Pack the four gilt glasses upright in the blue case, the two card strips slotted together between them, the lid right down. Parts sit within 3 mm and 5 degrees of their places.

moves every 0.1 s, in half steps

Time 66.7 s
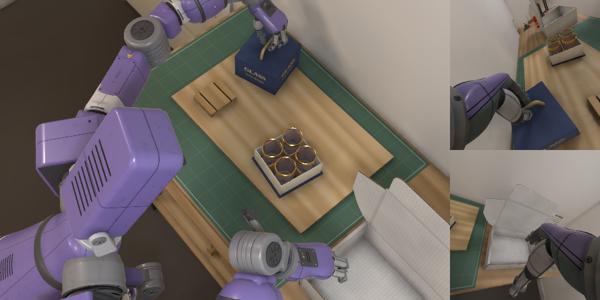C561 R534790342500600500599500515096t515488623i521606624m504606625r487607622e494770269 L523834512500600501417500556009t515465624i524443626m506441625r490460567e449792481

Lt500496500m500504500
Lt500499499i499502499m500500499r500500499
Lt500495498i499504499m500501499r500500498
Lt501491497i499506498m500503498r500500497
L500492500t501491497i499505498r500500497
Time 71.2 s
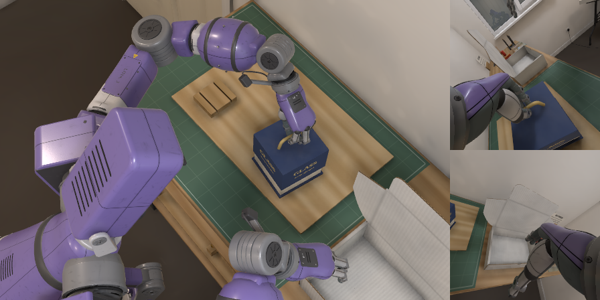C561 R534790342500600500599500515096t515488623i521606624m504606625r487607622e494770269 L534823434500600500447500585003t515463624i524446625m506444624r489457556e455788479

L498516501
L497534500
L497542500
L497540500
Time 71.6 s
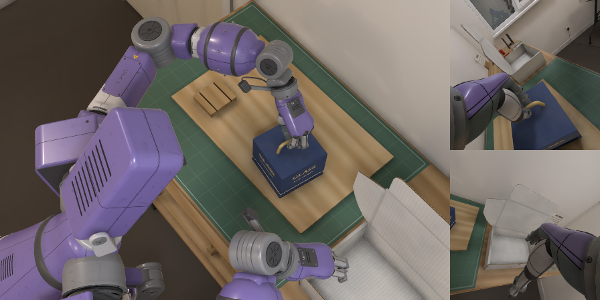C561 R534790342500600500599500515096t515488623i521606624m504606625r487607622e494770269 L533830434500600500447500585003t515463624i524446625m506444624r489457556e454790479

L499528498
L499516498
L500506500
hold
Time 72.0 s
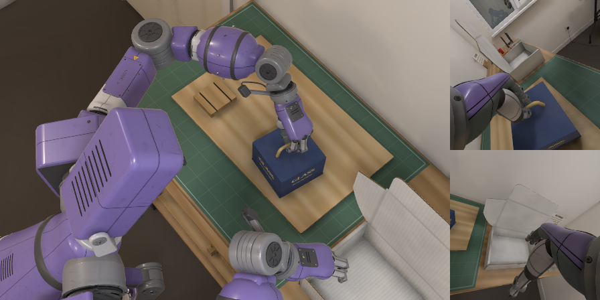C561 R534790342500600500599500515096t515488623i521606624m504606625r487607622e494770269 L533833434500600500447500585003t515463624i524446625m506444623r489457556e454792480

L500500500
hold
Lt501493498i499503499m500503499
L500502500t500498500i500501500m500501500
Lt500501500i500499500m500499500
Lt500501500i500499500m500499500
L500500500t500502500i500498500m500498500
Lt500503500i500497500m500497500
L500496500t500502500m500498500r500500501
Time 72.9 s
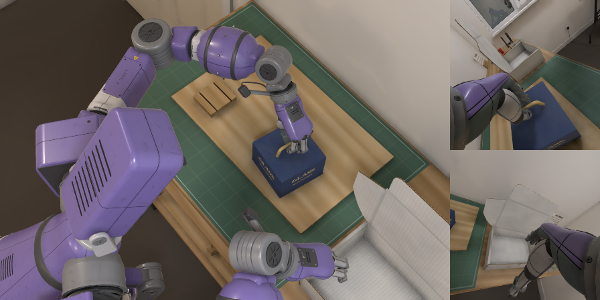C561 R534790342500600500599500515096t515488623i521606624m504606625r487607622e494770269 L533833434500600500447500585009t515466624i524443625m506441624r489457556e454792480

L497484500t500507500i500491500m500492501r500502505
L490468497t500512500i500486500m500486501r501503506
L467454491t500517500i500482500m500482501r501502507e480478509
L442448487t500514500i500485500m500486500r500500505
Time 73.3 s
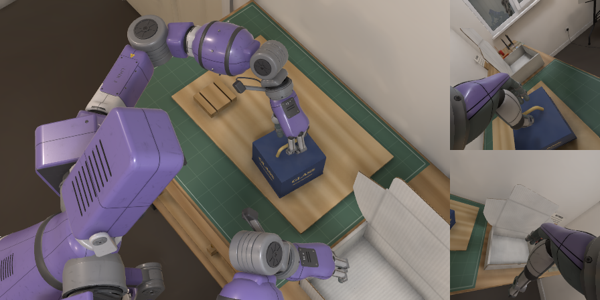C561 R534790342500600500599500515096t515488623i521606624m504606625r487607622e494770269 L529826432500600500447500585039t515480624i524426625m506425625r490460563e452790480

L420450483m500493500r500500504
L411456482i500497500
L414464482500500503500
L422468484
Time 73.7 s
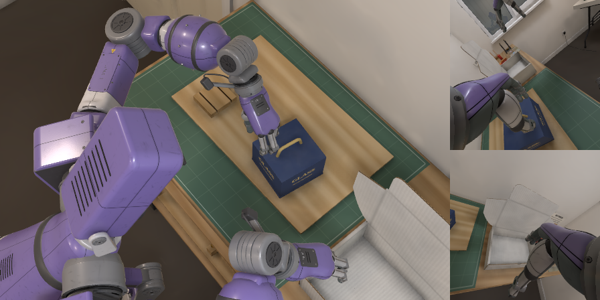C561 R534790342500600500599500515096t515488623i521606624m504606625r487607622e494770269 L511817429500600501447500585050t515486624i524421625m506421625r490460566e440788484

L439474487
L453480489
L468486493
L480492497
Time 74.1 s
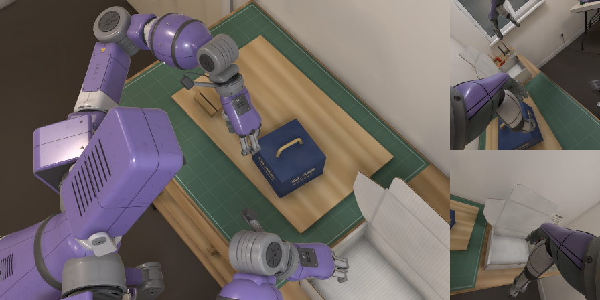C561 R534790342500600500599500515096t515488623i521606624m504606625r487607622e494770269 L502813427500600500447500585050t515486624i524421625m506421625r490460566e433788486

L492496499
hold
hold
hold
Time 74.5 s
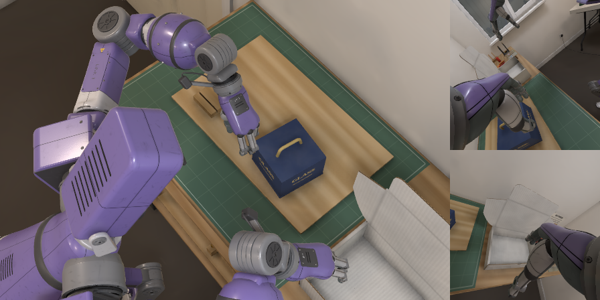C561 R534790342500600500599500515096t515488623i521606624m504606625r487607622e494770269 L501813427500600500447500585050t515486624i524421625m506421625r490460566e432788486

hold
hold
hold
hold
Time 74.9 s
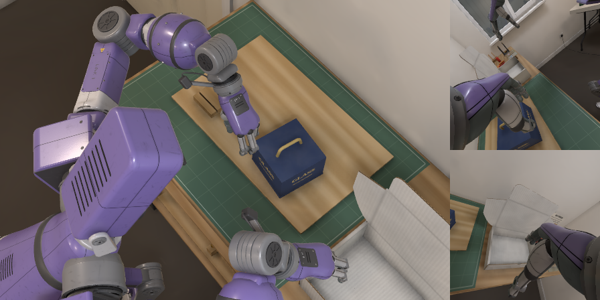C561 R534790342500600500599500515096t515488623i521606624m504606625r487607622e494770269 L501813427499600500447500585050t515486624i524421625m506421625r490460566e432788486

done
